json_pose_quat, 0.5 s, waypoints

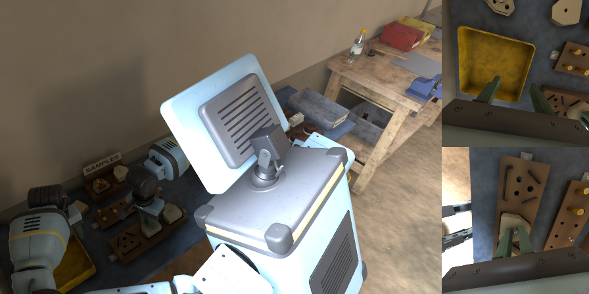R 424 137 73, 0 0 -100, 98 21 0, 15. L 536 348 98, -1 0 -100, -18 -98 0, 62. Base. Camera -72 498 973, 40 -61 -68, -79 -61 7
{"right": {"position": [0.424, 0.137, 0.073], "rotation": [0.002, -0.627, -0.779, 0.001], "gripper": 0.015}, "left": {"position": [0.536, 0.348, 0.098], "rotation": [0.001, 0.996, -0.090, -0.004], "gripper": 0.062}, "base": [0.000, 0.000, 0.000]}

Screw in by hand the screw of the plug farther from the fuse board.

{"right": {"rotation": [0.002, -0.123, -0.992, -0.001]}}
